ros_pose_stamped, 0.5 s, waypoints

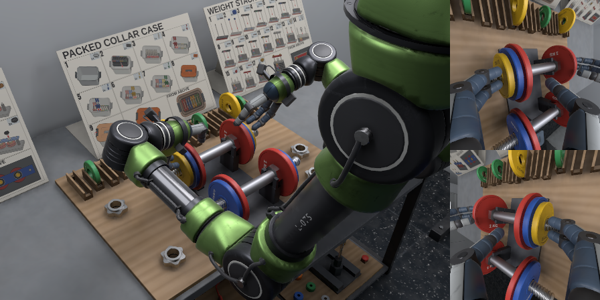R 598 -97 158, 31 57 -76, 21 -82 -53, 68, tips 0 -42 146, 12 44 147, -12 44 146. L 602 88 157, 30 -57 -76, -22 -82 53, 67, tips 0 41 145, 12 -43 146, -12 -43 146. Base. Camera -105 629 870, 57 -53 -62, -66 -75 4
right_pose: {position: {x: 0.5978, y: -0.0973, z: 0.1581}, orientation: {x: -0.936, y: -0.052, z: -0.184, w: 0.296}}
right_gripper: {position: 0.0683}
right_thumb: {thumb_x: 0.0000, thumb_y: -0.0418, thumb_z: 0.1456}
right_index: {index_x: 0.0115, index_y: 0.0437, index_z: 0.1468}
right_middle: {middle_x: -0.0115, middle_y: 0.0435, middle_z: 0.1462}
left_pose: {position: {x: 0.6020, y: 0.0877, z: 0.1572}, orientation: {x: 0.937, y: -0.063, z: 0.179, w: 0.293}}
left_gripper: {position: 0.0672}
left_thumb: {thumb_x: 0.0000, thumb_y: 0.0409, thumb_z: 0.1453}
left_index: {index_x: 0.0115, index_y: -0.0434, index_z: 0.1464}
left_middle: {middle_x: -0.0115, middle_y: -0.0433, middle_z: 0.1465}
base: {forward: 0.0000, left: 0.0000, turn_left: 0.000}

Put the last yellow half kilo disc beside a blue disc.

right_pose: {position: {x: 0.6996, y: -0.1753, z: 0.1461}, orientation: {x: -0.976, y: -0.014, z: -0.190, w: 0.106}}
right_gripper: {position: 0.0513}
right_thumb: {thumb_x: 0.0000, thumb_y: -0.0237, thumb_z: 0.1452}
right_index: {index_x: 0.0115, index_y: 0.0457, index_z: 0.1467}
right_middle: {middle_x: -0.0115, middle_y: 0.0438, middle_z: 0.1462}
left_pose: {position: {x: 0.7049, y: 0.0575, z: 0.1483}, orientation: {x: 0.976, y: -0.032, z: 0.191, w: 0.102}}
left_gripper: {position: 0.0501}
left_thumb: {thumb_x: 0.0000, thumb_y: 0.0228, thumb_z: 0.1448}
left_index: {index_x: 0.0115, index_y: -0.0439, index_z: 0.1464}
left_middle: {middle_x: -0.0115, middle_y: -0.0445, middle_z: 0.1465}
base: {forward: -0.0003, left: 0.0001, turn_left: 0.000}
